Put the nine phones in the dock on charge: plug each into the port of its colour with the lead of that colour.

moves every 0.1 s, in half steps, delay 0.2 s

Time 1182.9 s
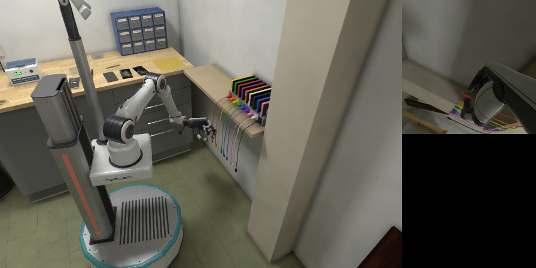C538 R513781590549521416586500551010t524544655i525589657m509562605r486557594l470555584e435673578

R510496481
R507498485
hold
hold
Rt500504500i500497500
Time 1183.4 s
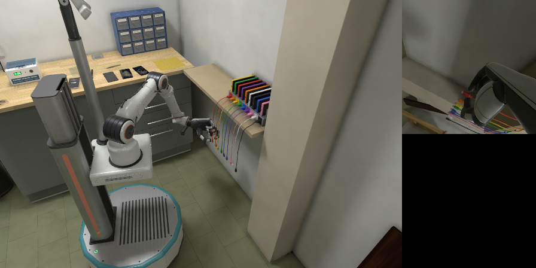C538 R518780586549521416586501551010t524544655i525589657m509562605r486557594l470555584e438671576

Rt500506500i500495500
hold
Ri501495500
Rt500502500i501495500
Rt500502500i501495500
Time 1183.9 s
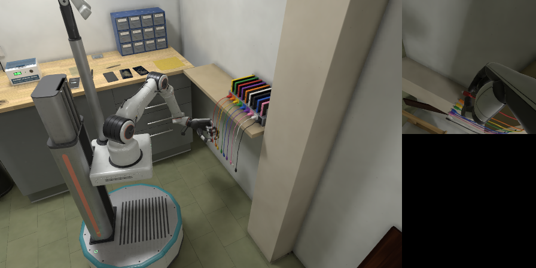C538 R518780585549521416586501551003t524549655i525586657m509562605r486557594l470555584e438671576

Rt500503500i500495500
Rt500504500i500495500
Rt500504500i500495500
Rt501503498i501496498r500500499
Rt501510494i502489493m500500496r500500496l501501497
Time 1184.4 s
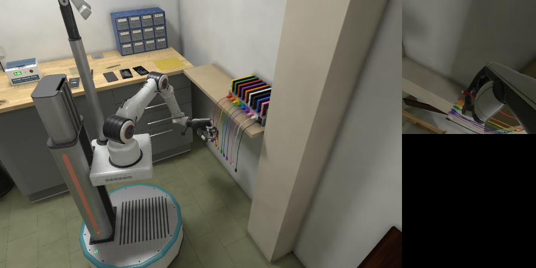C538 R518780585549521416586501551000t524552655i526579657m509562605r486557594l470555584e438671576

Rt503518489i504483488l501501496
Rt503519489i504483489m500500495r500500496
Rt503520490i504482490m500500495r500500496l501501496
Rr500500496
Rm500500496r500500496l501501497
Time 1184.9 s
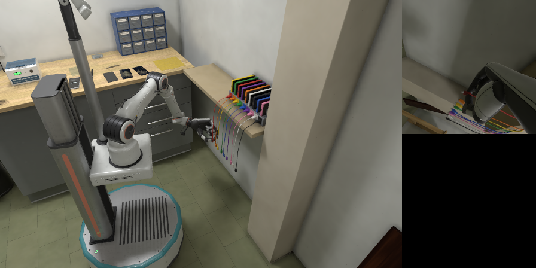C538 R518780585549521416586501551000t524554653i526577655m509562601r486557590l470556581e438671576

Rm500500496r499501496l500501497
Rt503514493i503487493m500500497r500500497
Rt501505498i501495498m500500501r500500501l500500501
Rt500499500i499500500m500500503
Rt500499500i499501500
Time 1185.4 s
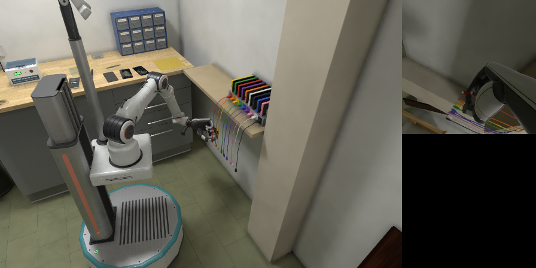C538 R518780585549521416586501551000t524554654i527577656m509562594r486557584l470558576e438671576

Rt500499499i499502499r500500501
Rt500498499i500502499
Rt500495500i499506500m500500502r500500502l501499501
Rt501494500i499507500m500500503r500500503l501498503
Rt501497501i499505501l500498504
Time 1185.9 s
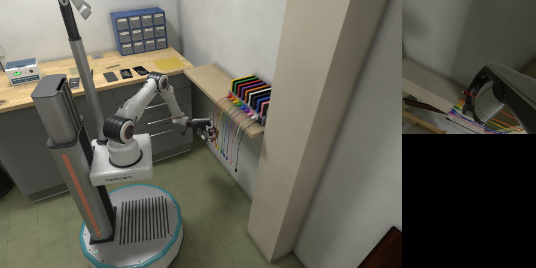C538 R518780585549521416586501551000t524551654i526579656m509562597r487557587l470557578e438671576

Rt501500500m499500503r499500503
Rm499500503r499500503l500500503
Rt500501500m500500503
Rm500500503r500500503l500500502
R500496498m500500503
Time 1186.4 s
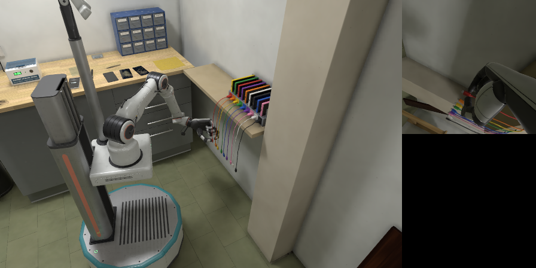C538 R518780585549521416586501551005t525547654i525586657m509562601r486557591l470555582e438671576

hold
R498498500
R496500502
R496500504
R496500504
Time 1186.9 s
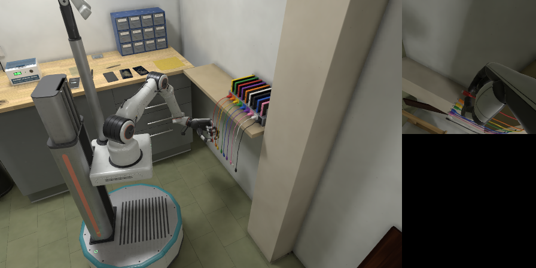C538 R518780586549521416586501551005t525548654i525586657m509561605r486557594l469555584e438671576

hold
R498498500
Rt500502500i501497500
Rt500505500i501495500
Ri501495500
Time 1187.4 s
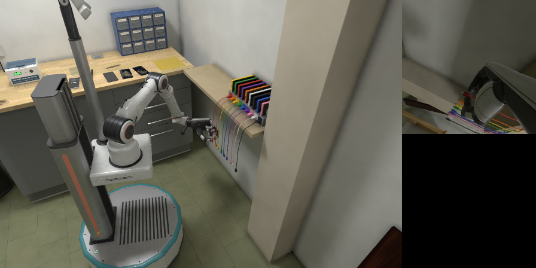C538 R517780587549521416586501551005t525548654i525586657m509561605r486557594l469555584e438672577

Rt500504500i500495500
Rt500503500i500495500
Rt500499500i500499499
Rt501506496i501493496m500500498r500501498l501501499
Rt502514492i503487492m500500495r500500496l501501496
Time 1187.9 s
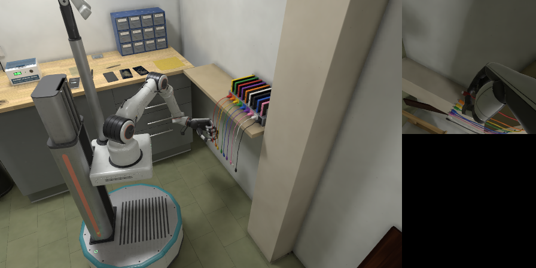C538 R517780587549521416586501551000t524552655i526580657m509561605r486557594l469555584e438672577

Rt503519489i504483489r500500496
Rt503518490i503485491m500500495r500500496l501501496
Rt503520490i504483491m500500496r500500496l501501497
Ri503484492m500500496r500500496l501501497
Rm500500496r500501496l500501497
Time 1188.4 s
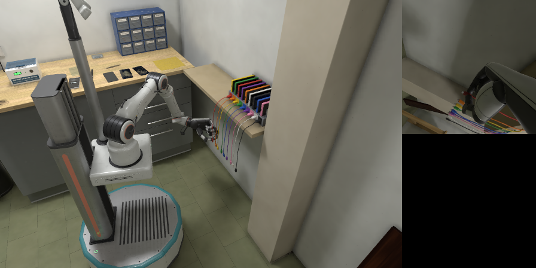C538 R517780587549521416586501551000t525553654i526577655m509562600r486557590l470556580e438672577

R498496498m500500496r500501496l500501497
R494494497502502500500i501483490m500500496r500501496l500501497
R483488493504504500500m500501496r499501496l500501497
R469480486508506497500
R456470479512508495500
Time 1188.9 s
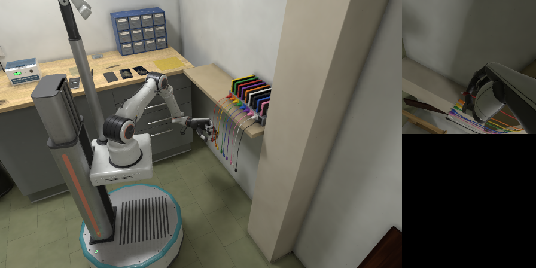C538 R517780586549521415586501550000t525555654i529577656m509562593r486558583l470558575e437671577

R444458474515512493500i500483490m500502498r500502498l500501499
R438446473519518490500
R434436473527524488500
R436428473533530485500
R442422477537534485500
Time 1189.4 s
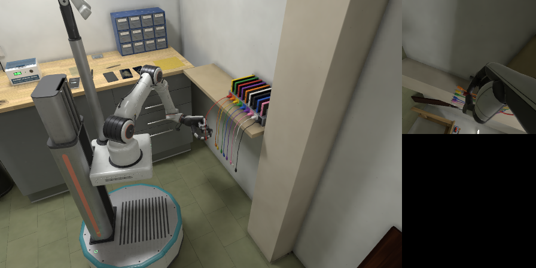C538 R504772581543530415590491542000t523554654i526578656m509564589r486560580l469560573e431659575

R450418480539538483500
R460414483543540480500
R469412484545540480500
R477408484545540480500
R485404483545542480500
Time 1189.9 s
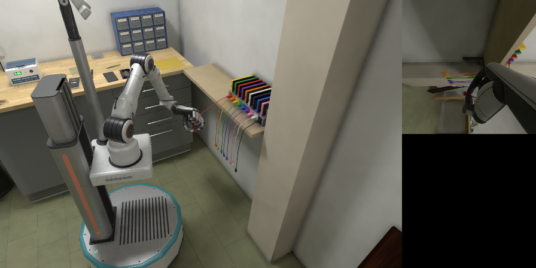C538 R489753575525556421594468506000t524554654i526578656m509564589r486560580l469560573e424638565

R495404482545542480500
R503400482545542480500
R508400479545540480500
R514396479545540480500
R518396480545540480500t505519488r499501499
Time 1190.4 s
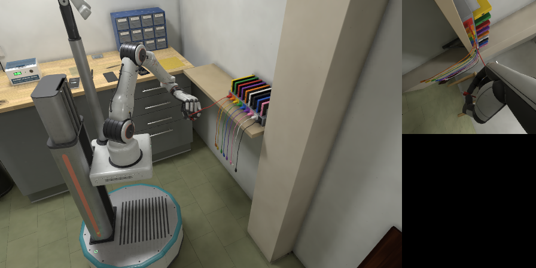C538 R485729572512583446581460457000t524554654i526578656m509564589r486560580l469560573e420619545

R523400482543538480500
R537406485539534481500
R551410490535530483500
R568418496529524488500
R584424499523520490500
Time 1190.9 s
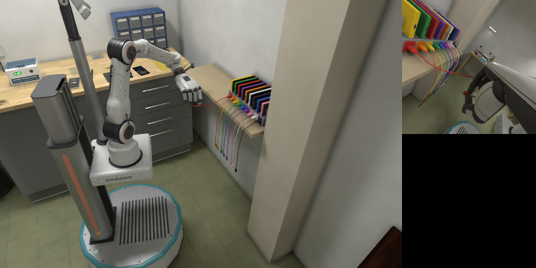C538 R491704569515597481553476419000t525554654i526577656m509564589r485561579l469560572e415608523

R603440504517512491500i503484491r500501500
R613456509515506491500
R611478511513500493500
R605492511511496493500
R589508511507494493500
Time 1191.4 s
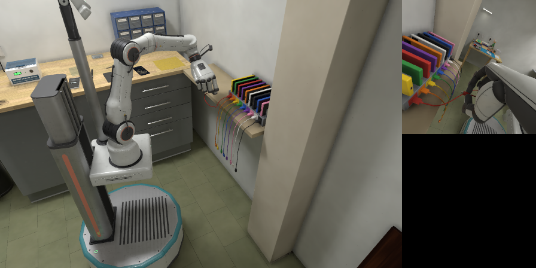C538 R516686572522598499538491408000t526555654i531577656m509564589r485561579l469560572e421609522

R575516510506492496500
R555520508504492496500
R535516505504496496500
R518510505
R510506501t503519489i498483490
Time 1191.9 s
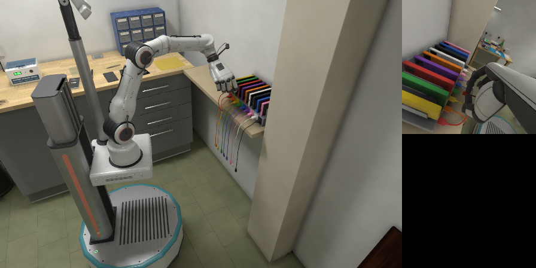C538 R539688576523597507542496409000t526555654i532577656m509564589r486561580l469560572e432614528

hold
hold
Ri502483490
hold
hold
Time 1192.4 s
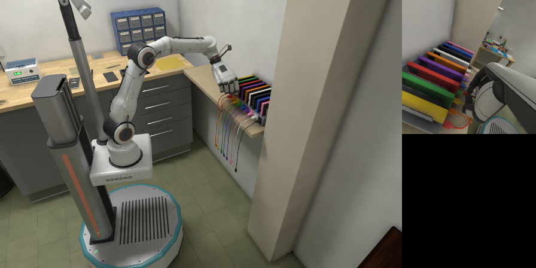C538 R542689576524597508542497409000t525554654i527578656m509564589r486561579l469560572e434615529

hold
hold
hold
hold
hold
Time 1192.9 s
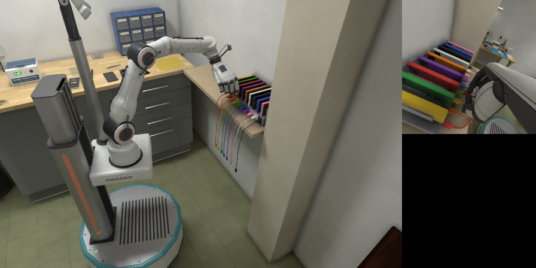C538 R542689577525597508542497409000t525554654i527577656m509564589r486561580l469560572e434615529

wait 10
R504500502
R510502505t504520488i502484491
R513502507
R510500505
R508498503
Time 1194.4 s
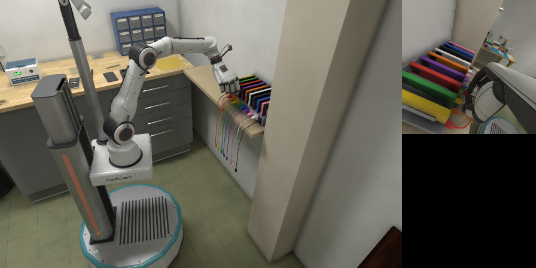C538 R543690578524597508542496409000t525554654i528578656m509564589r486561580l469560572e435616530

R506498502
hold
hold
hold
hold
hold
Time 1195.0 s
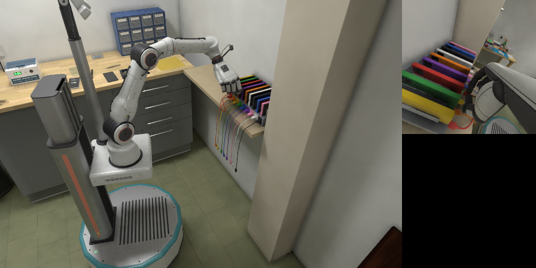C538 R545690579525597508542497409000t524555654i529578656m509564589r486561580l469560572e436618531

hold
R506498500t506520488
hold
R506496502
hold
R508498501
hold
hold
R506496502
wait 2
R502498500
R498498498t508520488
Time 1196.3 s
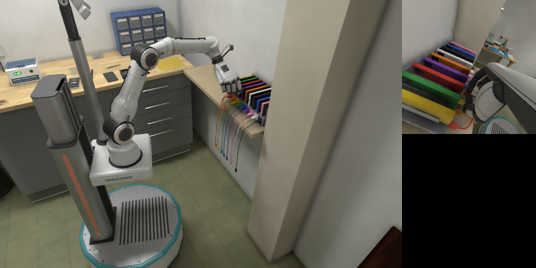C538 R545690579525597508542497409000t524555654i529578656m509564589r486561580l469560572e437618531

R494498495
R487498491500500502500
R485498491
R487496493
hold
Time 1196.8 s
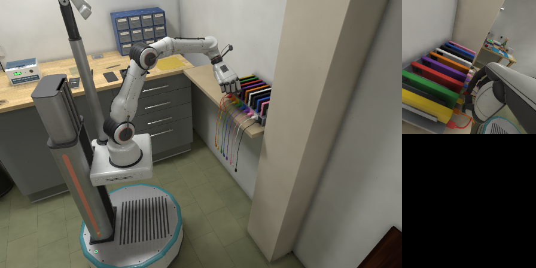C538 R543690578524597508542497409000t526555654i529578656m509564589r486561580l469560572e435617530

hold
hold
hold
R498498496
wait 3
R502500500498504498500
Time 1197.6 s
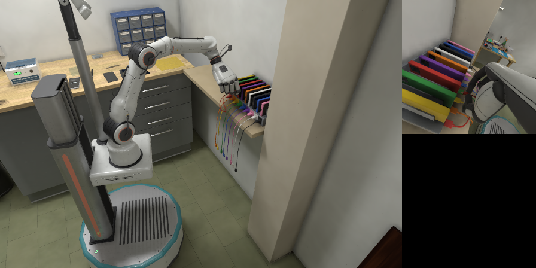C538 R542690577524597508542497409000t526555654i529578656m509564589r486561580l469560572e434616529

R504500502496508498500
R504500502496510498500
R504500500498510498500
R502500498498506498500
hold
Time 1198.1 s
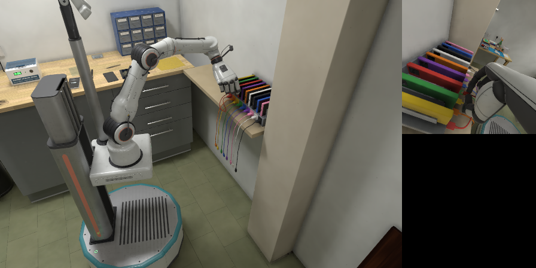C538 R543690578526597504537494407000t526555654i529578656m509564589r486561579l469560572e437618532

hold
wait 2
R500498500
R504498502
R504498502
R504498500t507520489i501483490
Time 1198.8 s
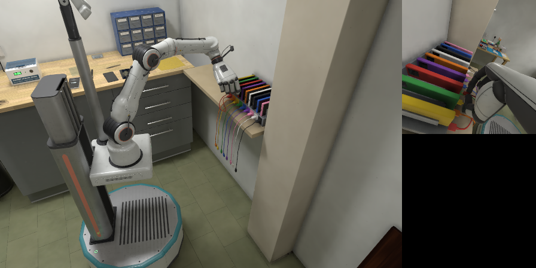C538 R544691578526596503535493407000t526555654i529578656m509564589r486561580l469560572e438619533

hold
hold
R500498498i503485492
hold
hold
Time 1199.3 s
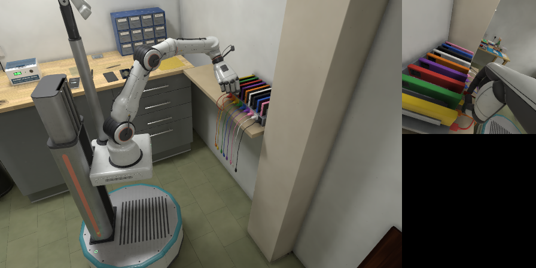C538 R545691579526596503535493407000t526554654i526577656m509564589r486561579l469560572e439620534

R502498498500496500500
R502498498498494500500
R502496496498492498500
R502498498498492498500
hold
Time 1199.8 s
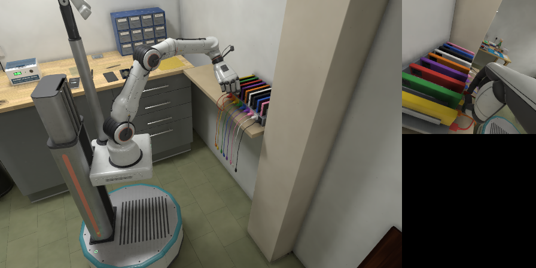C538 R545691579526596503538492408000t526554654i526578656m509564589r486561580l469560572e438620534

R502498498
hold
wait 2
R504498498500498500500
R506498498
R508496497500498500500
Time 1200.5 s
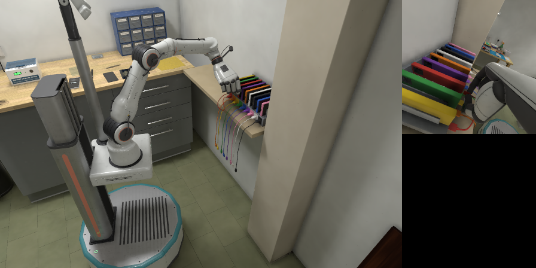C538 R545691579527596503541491409000t526554654i526578656m509564589r486561580l469560572e437619533

R508496497
hold
hold
hold
hold
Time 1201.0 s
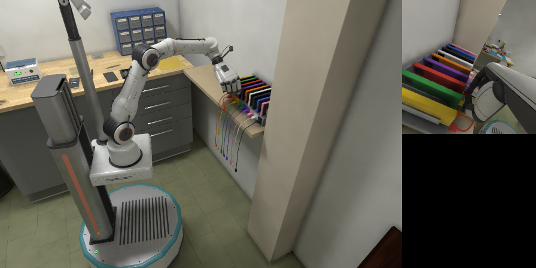C538 R546691578527596503542491410000t526554654i526577656m509564589r486561580l469560572e437619533

hold
R506498500
R510498499
R510498501
R510498501
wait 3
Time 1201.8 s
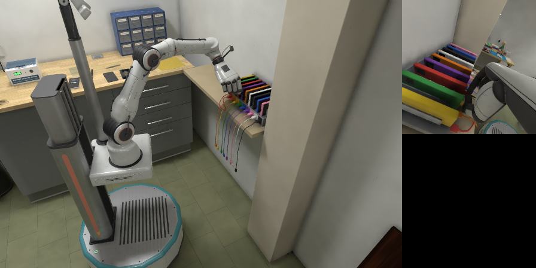C538 R546691579527596503542491410000t526554654i526578656m509564589r486561580l469560572e438619533

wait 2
R502498496t503510495i501492496
R498498494t499500500i500499500
R496496494t500499500i500501500
Rt500499500i500502500
R498496498t501499499i500502499
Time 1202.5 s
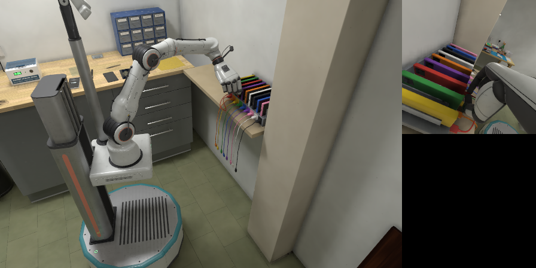C538 R546691579527596503542491410000t526554654i526578656m509564589r486561580l469560572e438619533

R498492498t501498499i500503499
R496486496t500493500i499508500m500498506r500497504l501497503
R494482495t499494500i499506500m500497510r501496505l500498504
R494484497t498497501m500497511r500497509l501497508
R494486497m500500509r500499506l501499504
